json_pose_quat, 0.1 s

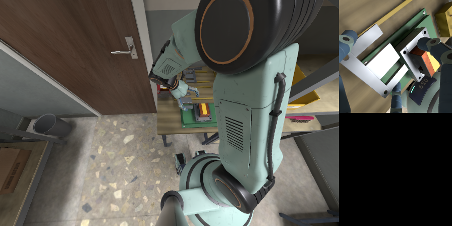R 365 44 945, -4 -61 -79, -89 -33 30, 107, tips 0 -69 148, 39 23 150, -59 37 148. Base. Camera 33 202 1492, 42 -6 -91, -13 -99 0
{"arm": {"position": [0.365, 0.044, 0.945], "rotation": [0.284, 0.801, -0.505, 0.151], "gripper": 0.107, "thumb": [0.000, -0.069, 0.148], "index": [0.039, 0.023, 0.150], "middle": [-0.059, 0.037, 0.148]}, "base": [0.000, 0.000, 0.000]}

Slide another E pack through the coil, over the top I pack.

{"arm": {"position": [0.320, 0.039, 0.951], "rotation": [0.286, 0.800, -0.506, 0.148], "gripper": 0.091, "thumb": [0.000, -0.055, 0.150], "index": [0.040, 0.023, 0.150], "middle": [-0.043, 0.018, 0.150]}}
